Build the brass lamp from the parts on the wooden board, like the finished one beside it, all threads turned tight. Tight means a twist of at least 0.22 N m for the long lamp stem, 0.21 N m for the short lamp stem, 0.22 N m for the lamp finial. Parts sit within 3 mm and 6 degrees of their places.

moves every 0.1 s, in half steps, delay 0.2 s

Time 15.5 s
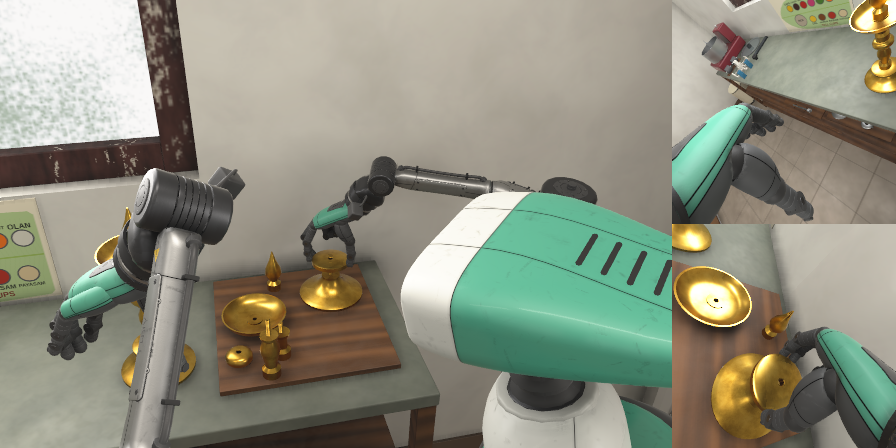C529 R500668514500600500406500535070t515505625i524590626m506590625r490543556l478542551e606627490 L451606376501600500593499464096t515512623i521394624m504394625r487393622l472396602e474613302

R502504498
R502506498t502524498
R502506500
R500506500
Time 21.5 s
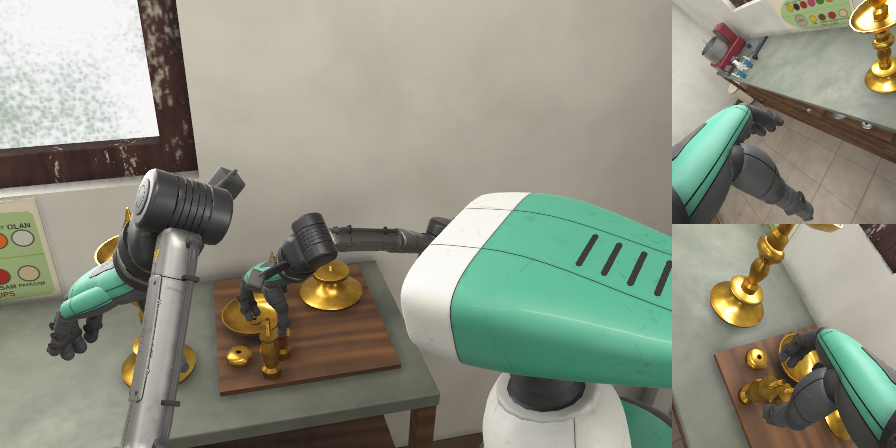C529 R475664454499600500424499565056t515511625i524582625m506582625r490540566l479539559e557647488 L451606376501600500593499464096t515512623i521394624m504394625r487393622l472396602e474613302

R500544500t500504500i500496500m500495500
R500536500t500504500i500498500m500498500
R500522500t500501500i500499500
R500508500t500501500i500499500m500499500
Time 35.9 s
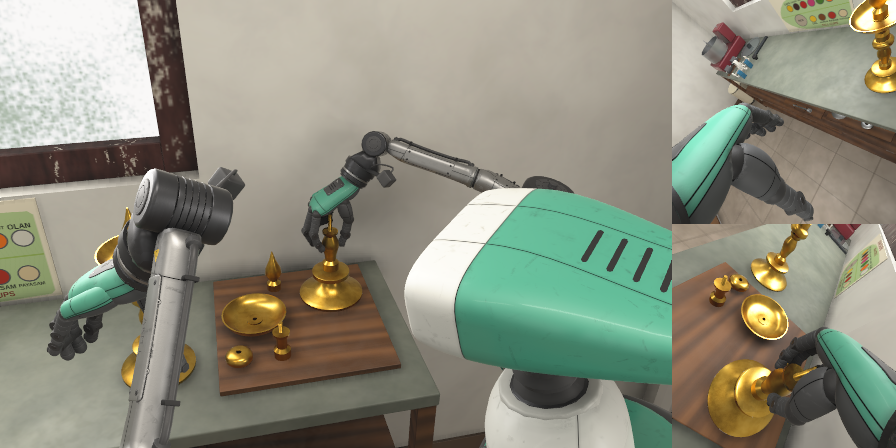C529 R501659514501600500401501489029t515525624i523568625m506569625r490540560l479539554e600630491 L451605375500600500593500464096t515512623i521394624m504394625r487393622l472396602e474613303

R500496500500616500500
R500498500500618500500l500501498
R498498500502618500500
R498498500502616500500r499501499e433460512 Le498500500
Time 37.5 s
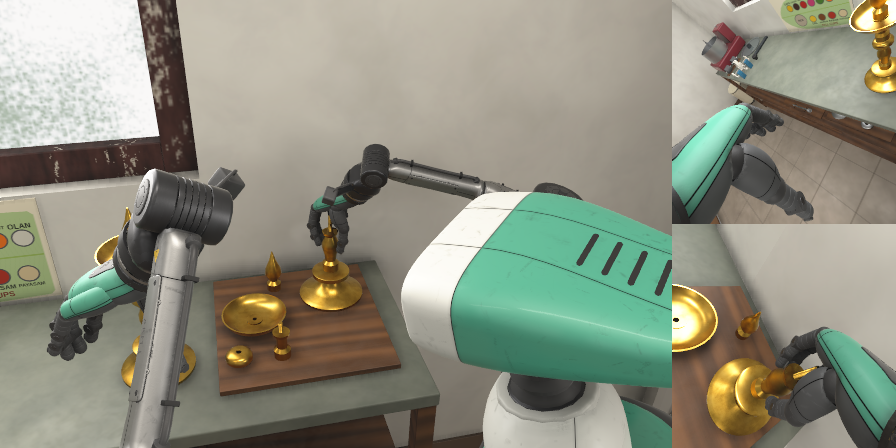C529 R500659514501600501413501550038t516520625i524572625m506574625r490540560l478540554e603632491 L451606375501600500593499464096t515512623i521394624m504394625r487393622l472396602e474613303

R500498500498382502500t500504500i500499501m500497500r500501505l501500504
R500500502498384502500t500506500i500496501m500495500l500500503
R500498500496398502500i500495500m500495500e437466510 Le498500500
R500498500498474502500t500503499i500499499m500499499
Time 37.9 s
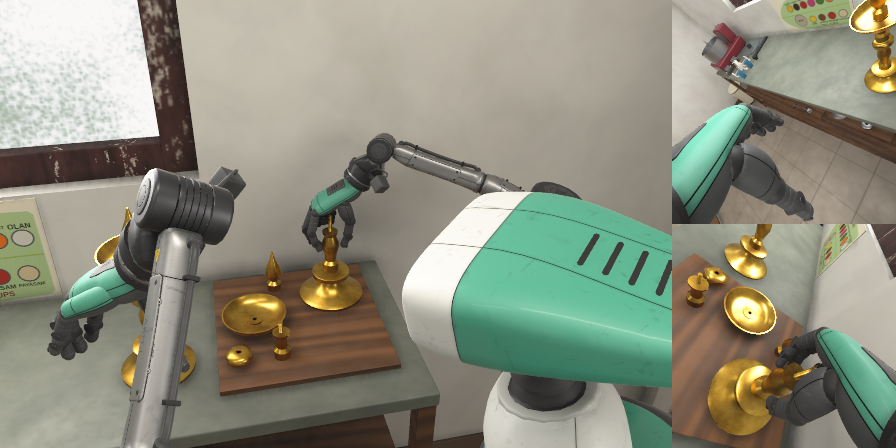C529 R501659514501600501402501480035t515522625i524572626m506572626r490540565l479539558e601631491 L451605376500600500593500464096t515512623i521394624m504394625r487393622l472396602e474613303

R500498500500560500500t500508498i500498499m500497499r500500498l500501498
R502500500502606500500t500515496i499495499m500495498r500500497l501500497
R500498500502616502500i499493499m500492498r500500497l501501497e549532490
R498498500502618502500t502514497i499492498m499490497r500500497l501501497 Le502496496
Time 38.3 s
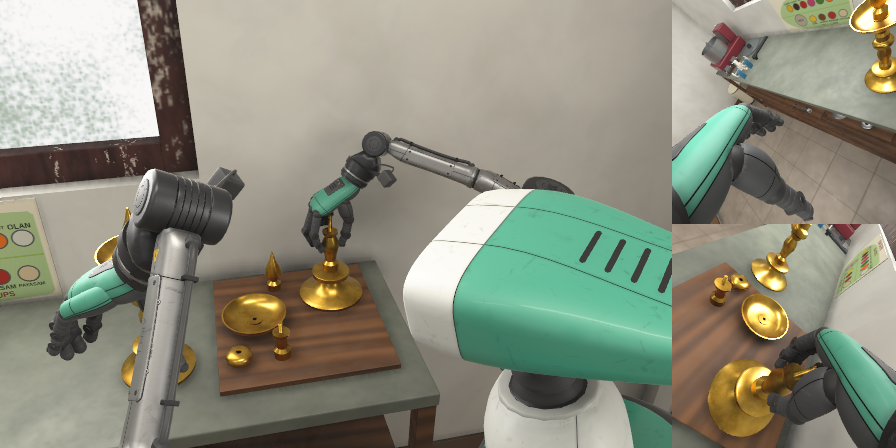C529 R501659514501600500401501489029t515526624i524569625m506571625r490540564l479539558e600630491 L451605375500600500593500464096t515512623i521394624m504394625r487393622l472396602e474613303

R498498500500618500500i499492498r500500497
R498496500500616500500t502514497r500500497l500500498
R500498502502616500500r500500497l500500498
R498498502502618500500e435462512 Le498500500
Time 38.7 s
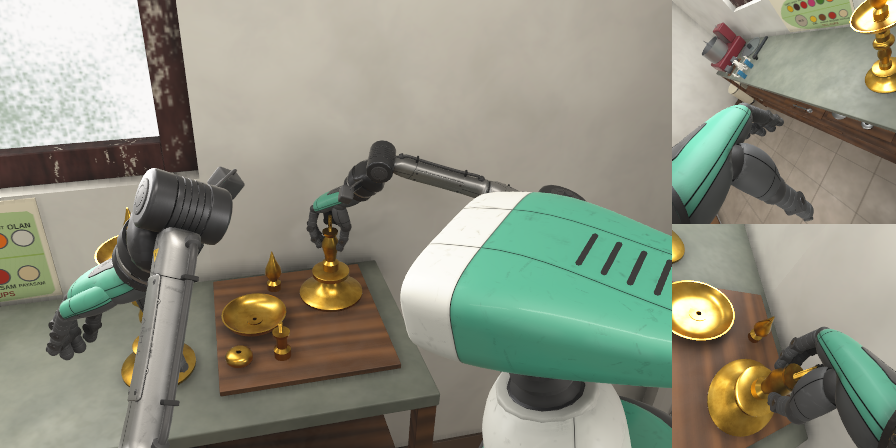C529 R500659514500600499418501557028t515526624i524568625m506570625r490540561l479540555e604632491 L451605375500600500593500464096t515512623i521394624m504394625r487393622l472396602e475613302

R500496502502618500500t501511498i499495499m500494498l500500499
R500496502502618500500t500504499i500498499m500498499r500500501l500500501e408446504 Le498500500
R500498500502602500500t499500500i500501500m500501500
R500496500502526500500t500499500i500502500m500502500
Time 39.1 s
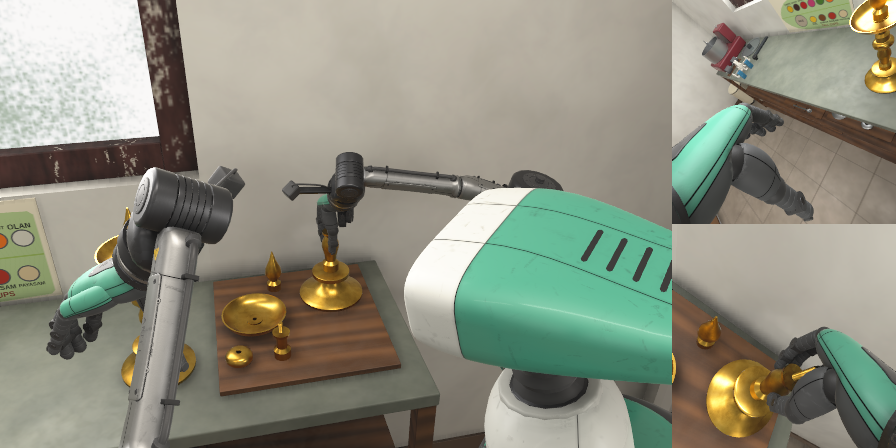C529 R500659515500600500486500599029t516525625i524568625m506569625r490540559l479540553e592625493 L451605376500600500593500464096t515512623i521394624m504394625r487393622l472396602e475613302

R500500500498440498500t500499499i500503500m500503500
R504500500498394500500t501498500i500503500m500503500
R504498500498384500500t500498500
R502500498500382500500m500501500
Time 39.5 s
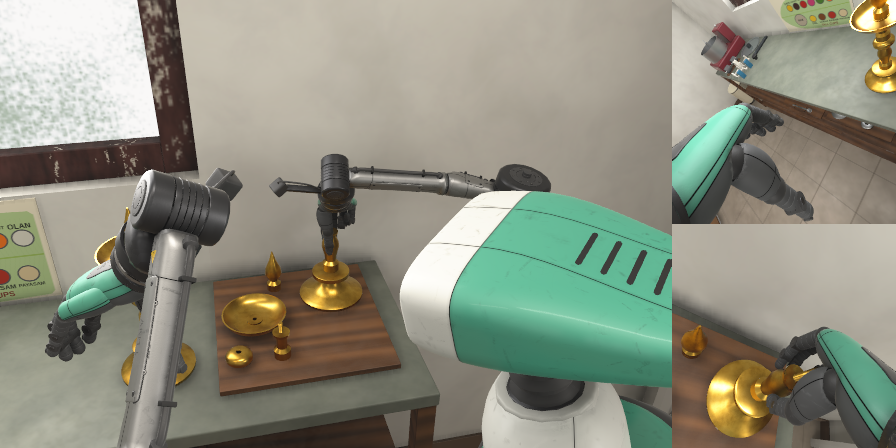C529 R500659515501600500488500599034t515522624i524571625m506572625r490540560l479540554e586623493 L451606376501600500593499464096t515512623i521394624m504394625r487393622l472396602e474613302

R500502498500382502500t500499500r500500502l500500502
R500500498498382502500i500501500r500501503l500499504
R502498502498382502500m501500500r500500504
R502498502498382504500r500500502
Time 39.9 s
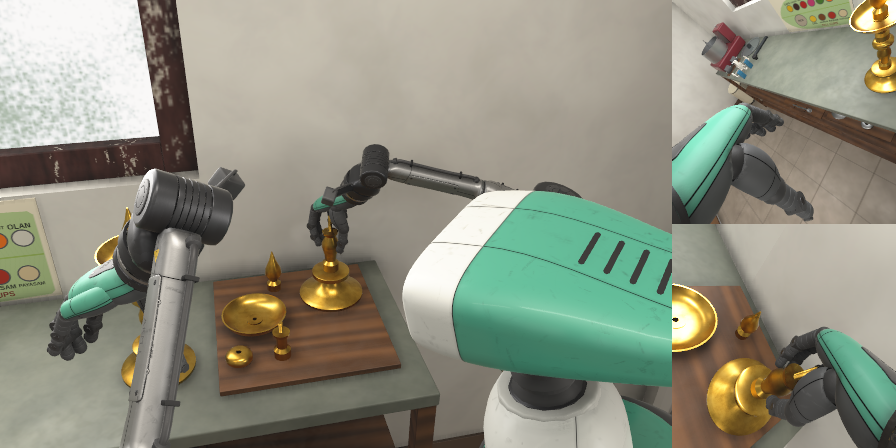C529 R501659514502600500414501550037t515521624i524572625m506573625r490541562l478540556e603631491 L451606375501600500593499464096t515512623i521394624m504394625r487393622l472396602e474613302

R500498500498382504500t500503500i500498500m500498500r500500503l501500502
R500498500498382502500t500505500i500496500m500495500
R500496500498398502500e437468512 Le498500500
R498498500498474502500t500503500i500496500m500501500
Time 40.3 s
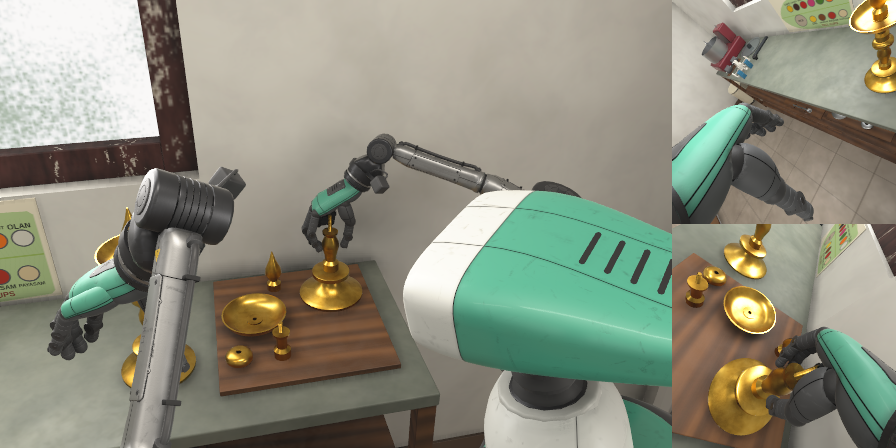C529 R501659514501600501402501480034t515522624i524572625m506572625r490541565l479539559e601630491 L451605376500600500593500464096t515512623i521394624m504394625r487393622l472396602e474613302

R500498500500560502500t500505499i500499500m500498499
R502500500500606500500t500511497i499498499m500496498r500500497l500500497e561538489
R500498500502616502500t502515496i499495499m500493498
R498498500502616500500i499493499m500492498r500500497
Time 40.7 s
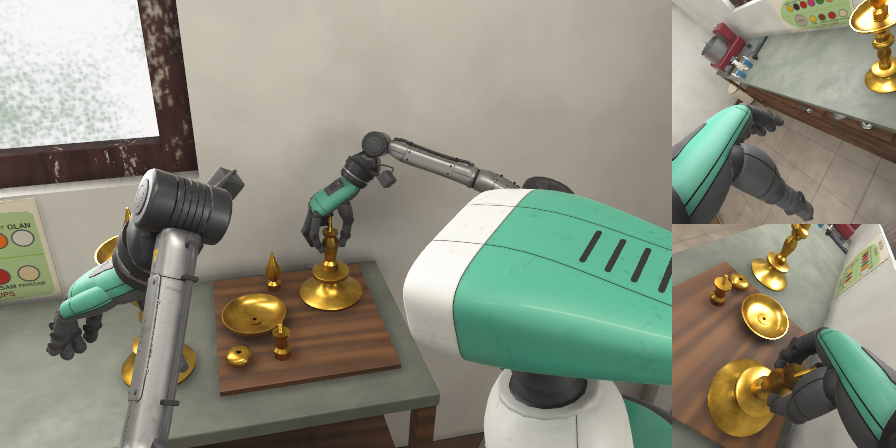C529 R501659514501600500402501479030t515525624i524569625m506571625r490541566l479539560e597628492 L451605376501600500593500464096t515512623i521394624m504394625r487393622l472396602e474613303

R498496500500618502500i499492498m500491498r499500497l501500498
R498498500500618502500l501501498
R498498502502618500500t502514497r500500497l501501498e451474510
R498496502502616500500l500500498e433458512 Le500498498
